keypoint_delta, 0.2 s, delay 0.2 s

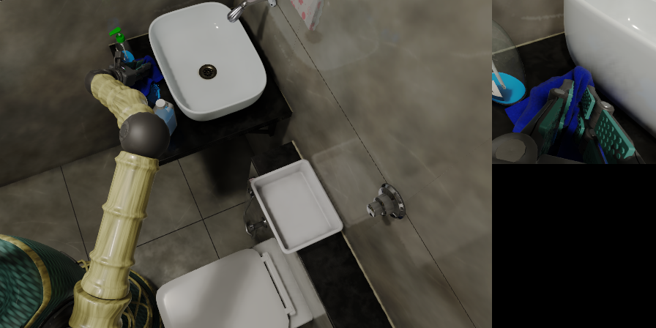R -312 1271 931, 46 56 69, 83 0 -56, 14. Camera 2108, 5 92 40, 100 -6 0

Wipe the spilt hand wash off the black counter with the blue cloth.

R503505493508500495497500501
